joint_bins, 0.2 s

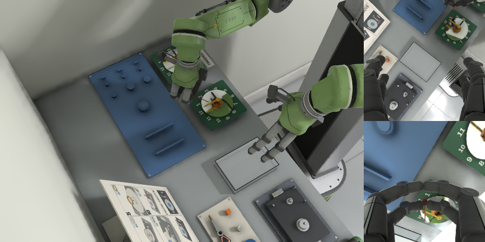R joints -18 -18 56 67 132 132 -71, 446 -82 73, 0 0 -100, -76 -65 0, 0, tips 19 -8 130, 18 5 130, -18 10 131, -18 -10 132. L joints 11 -36 41 130 130 162 155, 346 164 212, 31 -29 -91, -71 -70 -2, 126, tips 18 74 147, 18 -74 147, -18 -74 147, -18 74 147. Torso joints 787. Base. Camera 718 499 1054, -20 -45 -87, -92 39 1

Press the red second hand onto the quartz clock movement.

115 110 140 132 130 123 69 1 128 128 128 128 128 128 128 128 128 128 128 128 128 128 128 128 128 128 128 255 128 128 128 128 128 128 128 128 128 128 128 128 128 128 128 128
